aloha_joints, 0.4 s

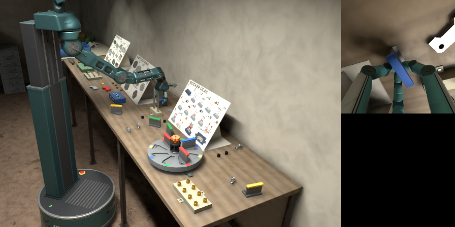R joints -43 47 48 28 -66 134, 478 437 40, 0 0 -100, -10 -99 0, 13, tips 0 -13 152, 14 8 152, -12 7 153. Torso joints 656. Base. Camera 1078 -1462 878, -24 87 -42, 96 28 3
[-0.752, 0.815, 0.846, 0.484, -1.147, 2.341, 0.09, 0.000, -0.013, 0.152, 0.014, 0.008, 0.152, -0.012, 0.007, 0.153, 0.656, 0.000, 0.000, 0.000]

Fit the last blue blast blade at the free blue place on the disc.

[-0.752, 0.817, 0.842, 0.485, -1.146, 2.339, 0.04, 0.000, -0.010, 0.152, 0.013, 0.008, 0.152, -0.006, 0.003, 0.151, 0.656, 0.000, 0.000, 0.000]
